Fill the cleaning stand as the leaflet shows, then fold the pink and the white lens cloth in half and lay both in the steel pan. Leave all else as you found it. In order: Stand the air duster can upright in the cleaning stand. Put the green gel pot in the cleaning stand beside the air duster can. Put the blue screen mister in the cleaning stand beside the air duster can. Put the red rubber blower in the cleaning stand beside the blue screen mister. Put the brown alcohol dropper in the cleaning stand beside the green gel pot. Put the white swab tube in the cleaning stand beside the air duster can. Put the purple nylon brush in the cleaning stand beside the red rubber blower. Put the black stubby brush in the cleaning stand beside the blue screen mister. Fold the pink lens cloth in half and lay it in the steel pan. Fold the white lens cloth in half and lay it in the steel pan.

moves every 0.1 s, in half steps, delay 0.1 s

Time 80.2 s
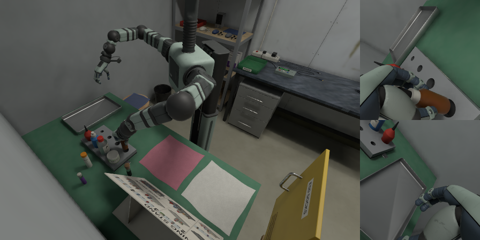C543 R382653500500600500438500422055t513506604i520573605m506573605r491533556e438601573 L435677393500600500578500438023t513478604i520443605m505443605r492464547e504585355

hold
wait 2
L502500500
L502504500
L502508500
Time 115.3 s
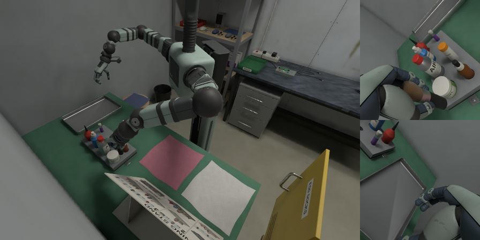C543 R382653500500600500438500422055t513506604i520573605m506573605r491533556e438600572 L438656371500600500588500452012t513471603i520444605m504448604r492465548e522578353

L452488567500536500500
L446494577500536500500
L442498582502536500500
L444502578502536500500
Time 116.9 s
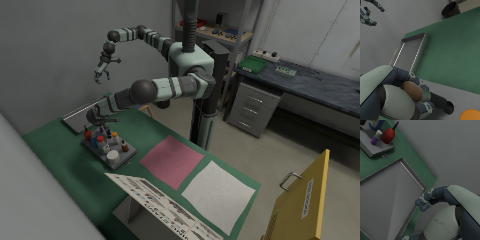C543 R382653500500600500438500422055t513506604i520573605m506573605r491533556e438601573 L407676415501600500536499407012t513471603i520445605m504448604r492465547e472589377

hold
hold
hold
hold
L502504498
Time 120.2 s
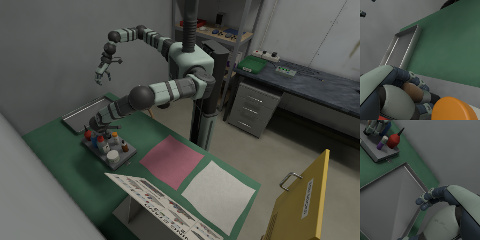C543 R386653496500600500443500418061t513503604i520576605m506576605r491533556e438600572 L407687414501600500537499407014t512473604i520445605m504448604r492464546e470596378

R568500424500468500500t500489499i499508500m499511500
R570500420500468500500t500493499i500506500m500508500
R572500420500466500500t500496499i500506499 Lt500502500i500497500m500497500
R572498420500466500500e465494451 L502496498t500509500i499492500m500492500r500501502
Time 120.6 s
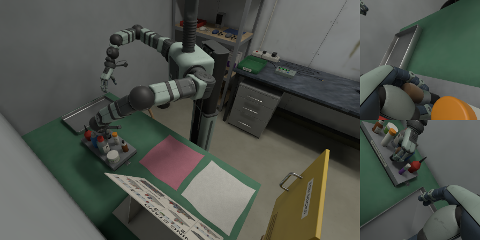C543 R400654479500600500464500407081t513490604i520587605m505588605r491533556e433598566 L407687414501600500537500407016t512474604i520444605m504447605r492464546e470596378

R572498420500466500500e464498443 L502484498t501513500i499489500m501489500r500502505
R572500420500466500500e464496435 L502468500t501509500i500494500m501493500r500502506
R572500420500466500500e466492429 L504444500t501504500i500499500r500502505
R574500420500466500500e466496423 L506424496i500502500r500501504
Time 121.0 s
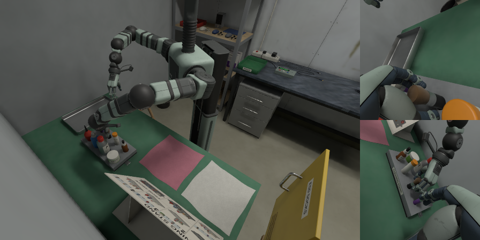C543 R415654462500600500489500401081t513489603i520589604m506589605r491533556e425597554 L407682414501600500537500407037t512485604i520434605m505437605r492466552e471594377

R574498420500466500500 L508412488
R572498420498466500500 L513410478t500502500i500499500m500497500
R572500420500468500500 L521418463500492500500t500506500i500495500m500494500
R572500422500468500500 L527430449500484500500t500509500i500491500m500491500r500500501
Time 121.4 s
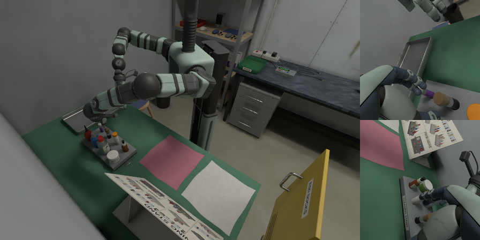C543 R430654444500600500515500401081t513489603i520589604m506589605r491533556e419595537 L408663410500600500537500407039t513486604i520435605m505435605r492467555e476582375

R570500420500466500500e493504404 L534452437502480500500t500511500i500490500m500490500
R570500422500466500500 L536474435502480500500t500511500i500489500m500489500
R568500426500468500500 L528488447500484500500t500511500i500489500m500489500
R562498432498470500500 L519494465500490500500t500511500m500489501
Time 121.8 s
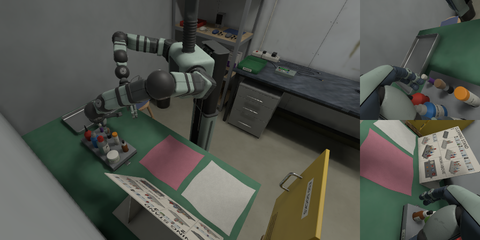C543 R445654426500600501539501408081t513489603i520589604m506589605r491533556e417594515 L415655397500600501550500414065t512499604i520422605m505422605r492467556e488575368

R547498449498478500500 L510498484t500510499i500491499m500490500
R533500467500486500500 Lm500494500
R516500486500492500500
hold
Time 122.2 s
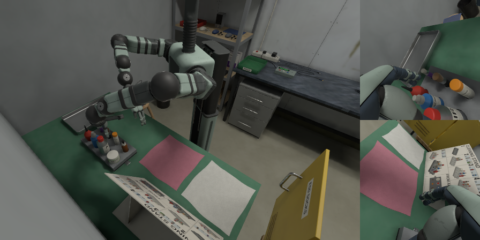C543 R455654415500600501553501415081t513489603i520589604m506589605r491533556e420593499 L416654393500600501553501415081t512510603i520411604m505411605r492467556e492574366

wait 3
R502498502
R502498504
L502498504
R500498504
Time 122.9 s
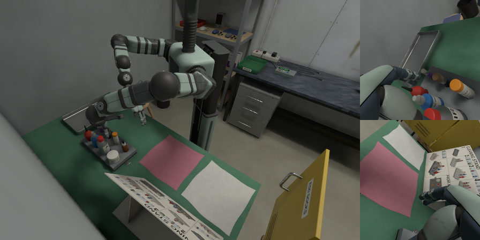C543 R455654415500600501553501415081t513489603i520589604m506589605r491533556e420593499 L416654393500600501553500415081t512511603i520411604m505411605r492467556e492574366

L502498504
hold
hold
B497501504
B490504516
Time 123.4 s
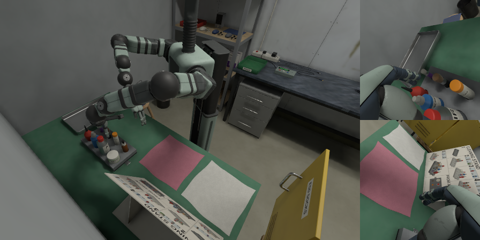C543 R454654416500600500553501415081t513489603i520589604m506589605r491533556e420593499 L417654393500600501553500415081t512511603i520411604m505411605r492467556e492574366

L504498502 B479508533
B469511549
B462513560
B459514565
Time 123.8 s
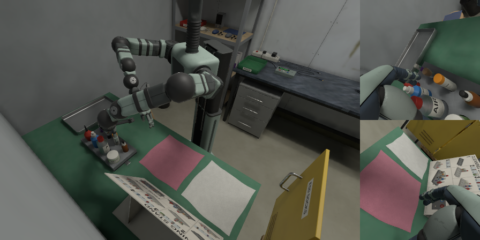C543 R468654410500600500561500420081t513489603i520589604m506589605r491533556e427592490 L432655385501600500560500420081t512511603i520411604m505411605r492467556e511574363

B459513564
B463512559
L492500506498500500500 B470510549
B479507534
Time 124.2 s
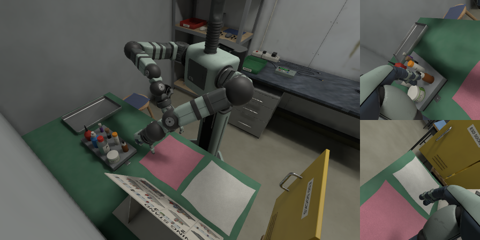C543 R502654402499600500575501434081t513489603i520589604m506589605r491533556e445593472 L472654370500600501574501433081t512511603i520411604m505411605r492467556e551574364

B490504517
hold
hold
hold
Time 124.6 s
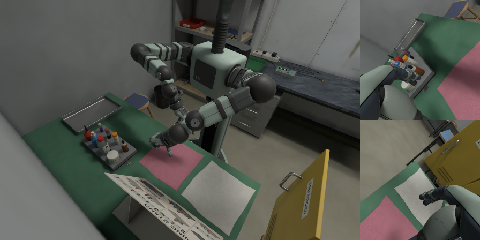C543 R513654401499600500579501439081t513489603i520589604m506589605r491533556e451593467 L485654367499600500579501438081t512511603i520411604m505411605r492467556e564574367

hold
hold
hold
hold
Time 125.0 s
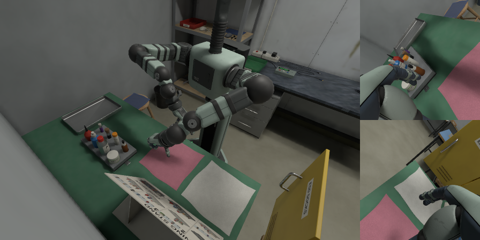C543 R512654401500600500579501439081t513489603i520589604m506589605r491533556e451593467 L484654367500600500579500438081t512511603i520411604m505411605r492467556e564574366

hold
hold
hold
Lm500502500
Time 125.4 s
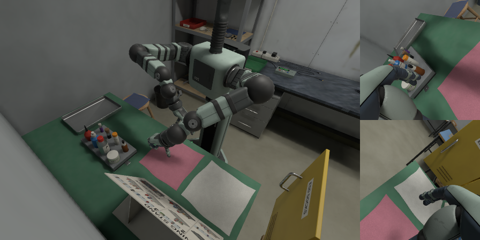C543 R512654400500600500579501439081t513489603i520589604m506589605r491533556e451593467 L484654367500600500579500438081t512511603i520411604m505411605r492467556e564574366

Li497500500m499516498
Li495500500m499540486
Li494500500m500547466
Lm501532462
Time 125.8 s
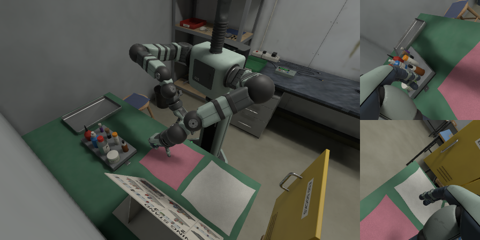C543 R512654401500600500579501439081t513489603i520589604m506589605r491533556e451593467 L484654367500600500579500438077t512511603i517411604m504431602r492467556e564574366

Lm501512473
hold
hold
hold
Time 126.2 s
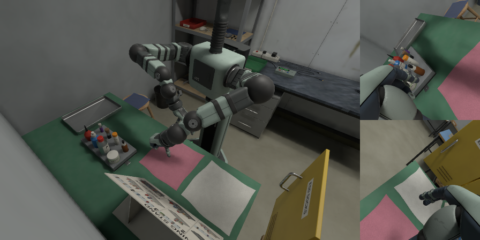C543 R512654400500600500579501439081t513489603i520589604m506589605r491533556e451593467 L484654367500600500579500438061t512511603i513413604m505463564r492467556e564574366

Rm500498500
Ri498500500m499484498
Ri495500500m498460486
Ri494500500m499453466
Rm501468462
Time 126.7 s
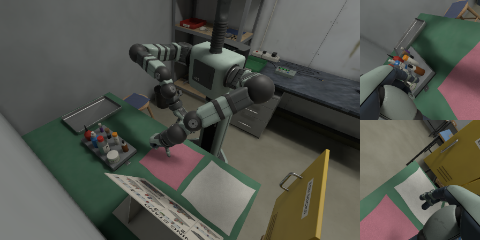C543 R512654400500600500579501439077t513489603i517590604m504569602r491533556e451593467 L484654367500600500579500438060t512511603i513413604m505463563r492467556e564574366

Rm501488473
hold
hold
R500516504 L500514504
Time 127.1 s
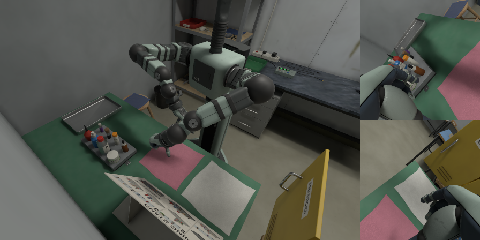C543 R512654400500600500579501439061t513489603i513588604m505537564r491533556e451593467 L484654367500600500579500438060t512511603i513413604m505463563r492467556e564574366

R500536504 L500536504
R500560504 L498560504
R498580504 L498580506
R498594504e496564494 L498594508
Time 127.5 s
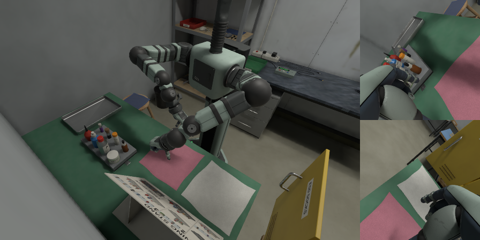C543 R512662401500600500579501439061t513489603i513588604m505537563r491533556e451597466 L484662367500600500579500438060t512511603i513413604m505463563r492467556e562578365

R496600504e502568494 L498600508
R496596504e504564496 L498596506
R498588504 L498586506
R500568506 L500566506
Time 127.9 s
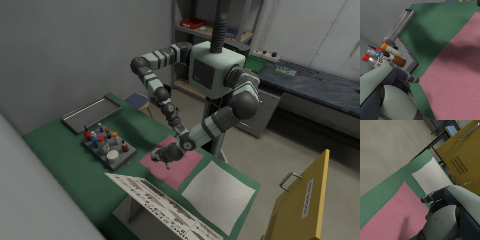C543 R511683401500600501579501439061t513489603i513588604m505537563r491533556e451610465 L483683368500600500579500438060t512511603i513413604m505463563r492467556e555590363

R500544504498500500500 L500542506
R500520504 L500520506
hold
R500498502
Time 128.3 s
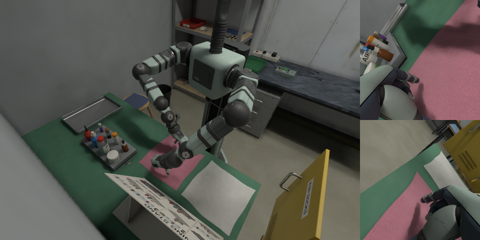C543 R511694401500600500579500439061t513489603i513588604m505537563r491533556e452617465 L483694369500600500579500438060t512511603i513413604m505463563r492467556e552598363

hold
L500500502
R500504502 L500504500500498498500
R500508502 L500508500
R500514502 L500512502
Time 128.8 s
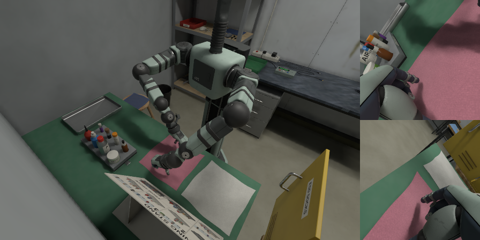C543 R511694401500600500579500439061t513489603i513588604m505537563r491533556e452617465 L483694368500600500579500439060t512511603i513413604m505463563r492467556e552598363

R500516502 L500514504
R500514502 L502512502
R500508502 L502508502
R500506502 L500504502
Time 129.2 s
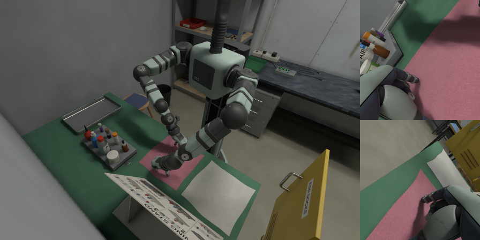C543 R511698401500600500579500439061t513489603i513588604m505537563r491533556e453619464 L483698368500600500579500439060t512511603i513413604m505463563r492467556e551600363

Ri499502499 L500506502
R500506504
Rt500502501i500499501 Lt500498500i499501500
Rt500505502i500495501 L500506502498500498500t500495502i499505501
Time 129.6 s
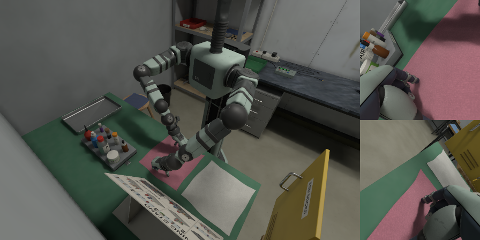C543 R511698401500600499579499439061t512489603i513587604m505537563r491533556e453619464 L482698368500600500579501439060t512511603i513413605m505463563r492467556e551601363

Lt500494501
Rt500506502i500494501 Lt500492501i499505500
Rt500505501i500491501 Lt500493501i500504500
L504506498t500493500i500503500
